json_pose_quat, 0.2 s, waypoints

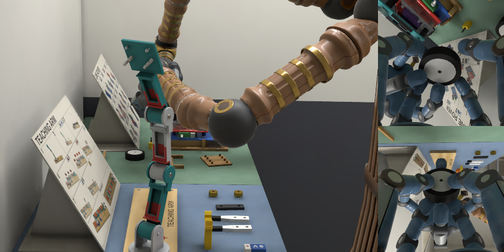R 635 -217 187, 0 83 -55, -71 39 59, 33, tips 0 -27 179, 27 0 179, -1 25 179, -27 0 178. L 635 -195 172, 0 -83 -56, -1 56 -83, 75, tips 0 47 179, 47 0 178, 0 -47 179, -47 0 179. Base. Camera 506 1751 652, 2 -96 -27, -100 -2 2
{"right": {"position": [0.635, -0.217, 0.187], "rotation": [0.182, -0.338, 0.813, 0.437], "gripper": 0.033, "thumb": [0.000, -0.027, 0.179], "index": [0.027, 0.000, 0.179], "middle": [-0.001, 0.025, 0.179], "ring": [-0.027, 0.000, 0.178]}, "left": {"position": [0.635, -0.195, 0.172], "rotation": [0.003, 0.001, -0.884, 0.468], "gripper": 0.075, "thumb": [0.000, 0.047, 0.179], "index": [0.047, 0.000, 0.178], "middle": [0.000, -0.047, 0.179], "ring": [-0.047, 0.000, 0.179]}, "base": [0.000, 0.000, 0.000]}

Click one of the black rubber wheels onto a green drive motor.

{"right": {"position": [0.635, -0.218, 0.187], "gripper": 0.018, "thumb": [0.000, -0.025, 0.178], "index": [0.025, 0.002, 0.178], "middle": [0.000, 0.022, 0.178], "ring": [-0.025, -0.001, 0.178]}, "left": {"position": [0.634, -0.178, 0.184]}}
